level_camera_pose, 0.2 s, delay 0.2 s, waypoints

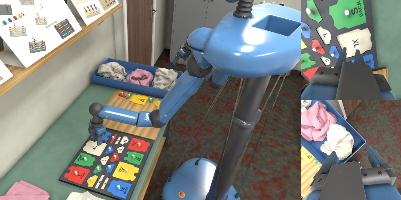R 238 878 1603, -25 91 34, 80 0 60, 94. L -271 1037 941, -7 100 -6, -69 0 73, 28. Base. Camera 1105, 2 62 79, 100 -2 0
R560720651475591534580500560094 L432759485493600494431500573028 B500500500

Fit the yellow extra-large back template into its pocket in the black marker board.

R560720651475591533580500561094 L445760513495600496438500579028
